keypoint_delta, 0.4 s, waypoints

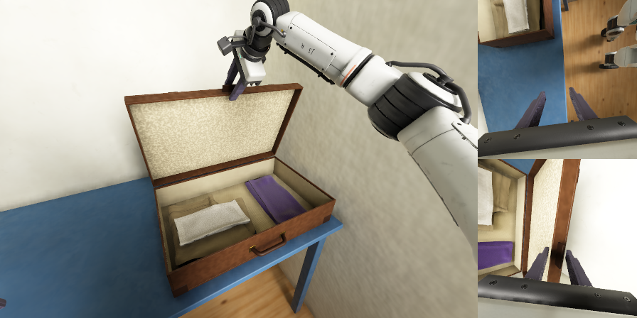R -26 100 635, -34 65 68, -29 -76 58, 43. L -343 325 93, -8 97 24, 50 25 -83, 60. Base. Head -24 30. Camera 597, 0 50 87, 100 0 0

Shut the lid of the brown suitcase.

R495506509500500500501500500 L500500500 B500500500 E501500
